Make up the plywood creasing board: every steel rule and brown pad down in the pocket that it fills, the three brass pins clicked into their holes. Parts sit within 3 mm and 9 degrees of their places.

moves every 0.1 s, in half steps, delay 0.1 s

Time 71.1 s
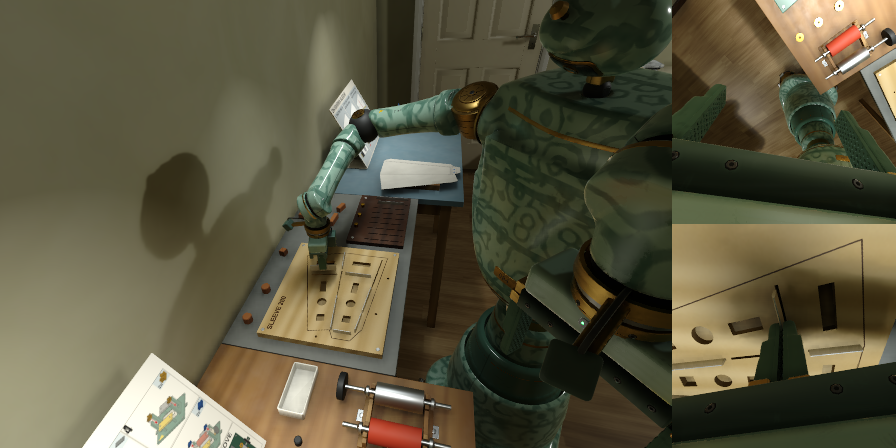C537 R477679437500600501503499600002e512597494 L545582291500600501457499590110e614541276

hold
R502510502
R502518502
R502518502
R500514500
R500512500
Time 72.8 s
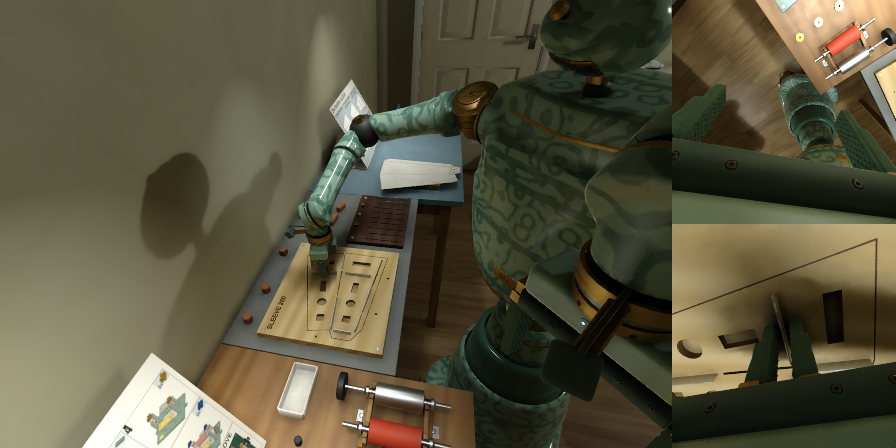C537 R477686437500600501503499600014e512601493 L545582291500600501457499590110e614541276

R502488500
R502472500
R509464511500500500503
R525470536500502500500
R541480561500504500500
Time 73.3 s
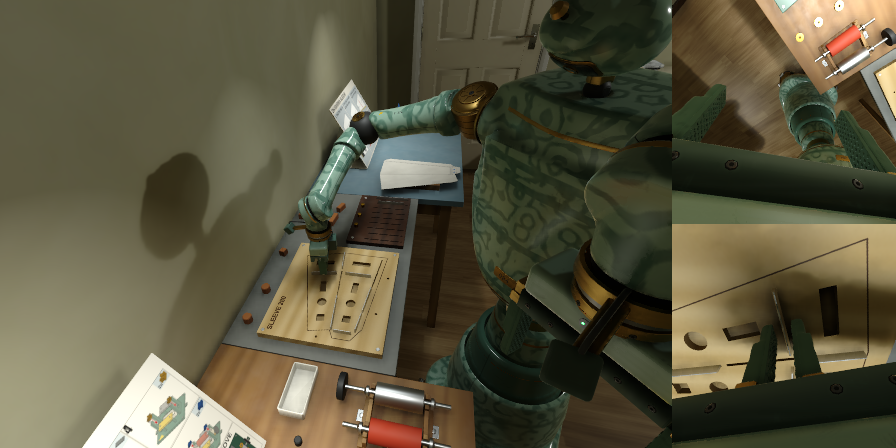C537 R477681438500600501503499600017e513598495 L545582291500600501457499590110e614541276

R553490576500506500500
R557496583500506498500
R558498587500506498500
R558498587500506500500
R560498587500506500500
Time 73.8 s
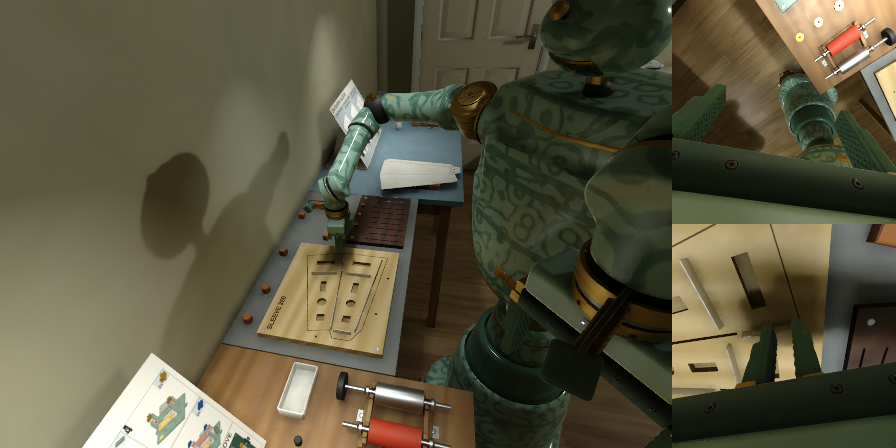C537 R490678458500600501508499600017e525590511 L545582291500600501457499590110e614541276

R559500585500506498500
R557500585500506498500
R557500585500506498500
R558500587500506500500
R560500587500506500500
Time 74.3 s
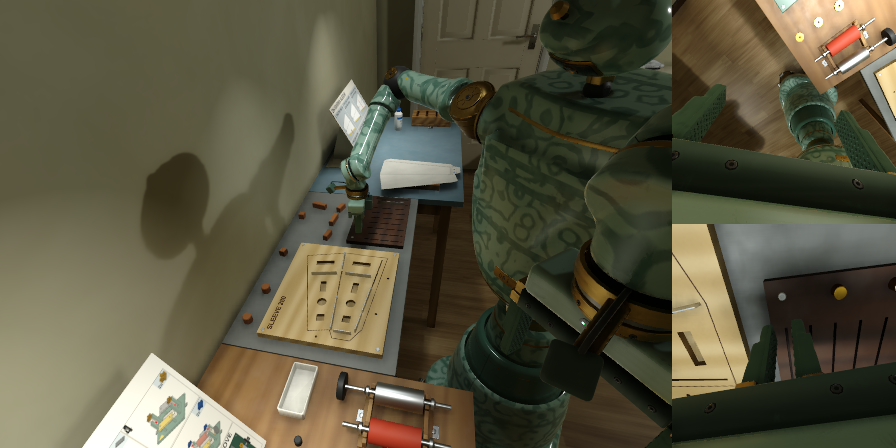C537 R506678480500600500514500599017e541576523 L545582291500600501457499590110e614541276

R559500585500506500500e556454517
R557502585500506500500e553460514
R557502585500506500500e547462508
R558502587500506498500e541462505
R558502587500506498500e536468503
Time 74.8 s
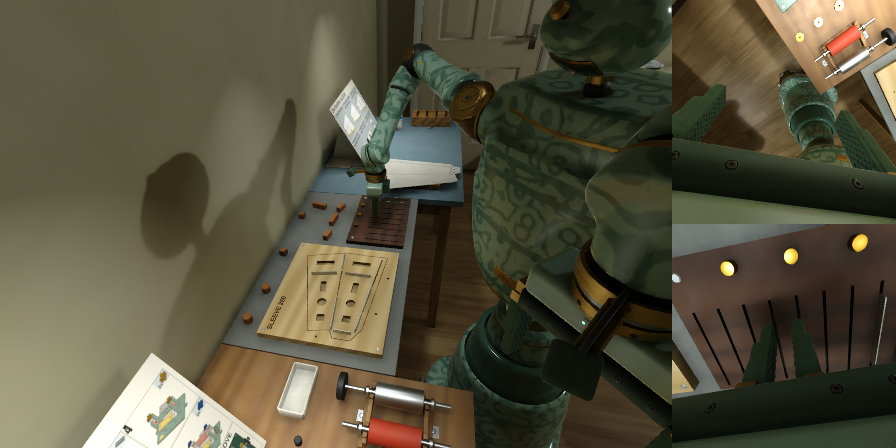C537 R521678503500600500519500598017e555564527 L545582291500600501457499590110e614541276

R553504582502504500500e530474501
R548506570502504500500e520482500
R536510551500504500500e510492499
R521514534e500502500
R509512517e496506500
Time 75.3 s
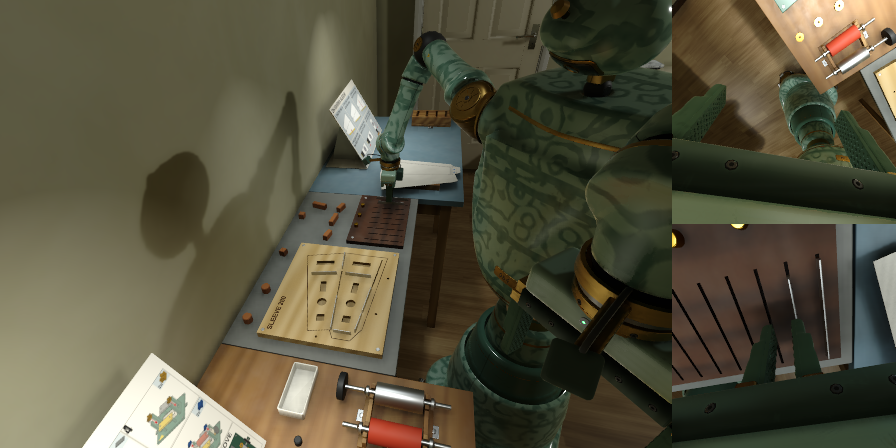C537 R535680522501600500523500597017e562558528 L545582291500600501457499590110e614541276

R504506506e496502500
Re498502500
hold
hold
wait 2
R500500498
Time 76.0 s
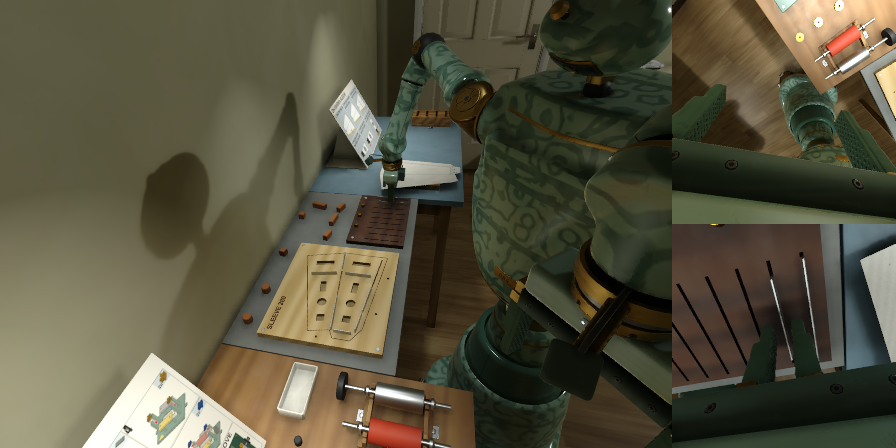C537 R536682525501600500523499597017e561559528 L545582291500600501457499590110e614541276

hold
hold
hold
R500504500
R500510500
R500516500
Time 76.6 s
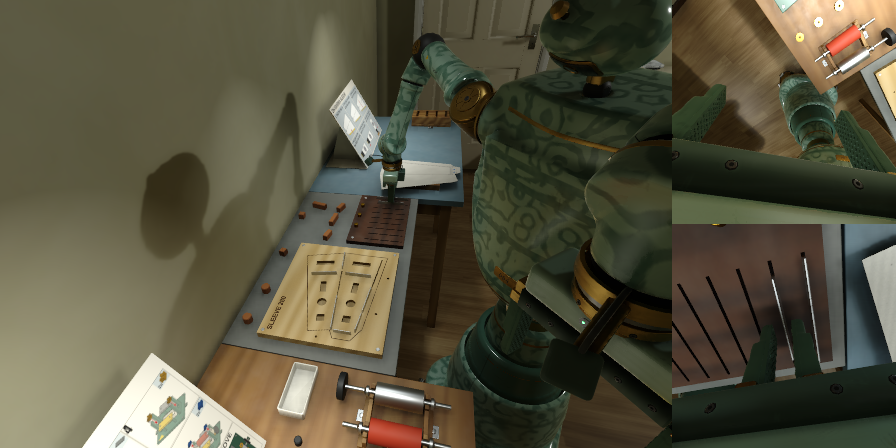C537 R536682525501600500523499597017e561559528 L545582291500600501457499590110e614541276

R500518500
R500516500
R500510500
hold
hold
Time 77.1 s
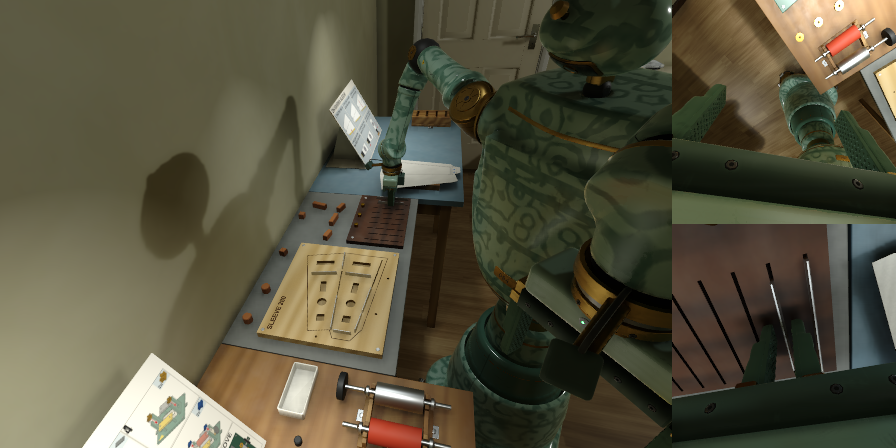C537 R536686525501600500523499597017e558562528 L545582291500600501457499590110e614541276

hold
R500500500500502500483
hold
R500500498500500500500
hold
